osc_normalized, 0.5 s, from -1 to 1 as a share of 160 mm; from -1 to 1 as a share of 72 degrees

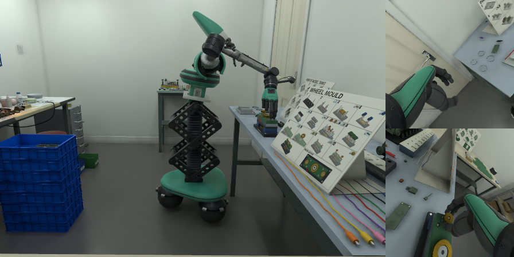R 336 -614 903, 1 0 -100, -25 -97 -1, 19, tips 14 29 124, 24 63 125, 6 64 125, -10 43 56, -22 42 51. L 335 347 1124, 2 0 -100, -96 26 -1, 36, tips 15 -21 124, 24 -72 125, 6 -73 126, -10 -40 66, -21 -39 60. Base. Camera -77 -1841 1164, 2 97 -26, 100 -1 2

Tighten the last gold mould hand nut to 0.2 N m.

[-0.003, 0.000, 0.001, -0.004, 0.005, 0.009, 0.59, -0.030, -0.111, 0.032, 0.009, 0.056, 0.015, 0.000, 0.039, 0.013, 0.000, 0.000, 0.000, 0.000, 0.000, 0.000, 0.000, 0.000, 0.000, 0.000, 0.000, 0.000, 0.25, 0.000, 0.000, 0.000, 0.000, 0.000, 0.000, 0.000, 0.000, 0.000, 0.000, 0.000, 0.000, 0.000, 0.000, 0.000, 0.000, 0.000, 0.000]
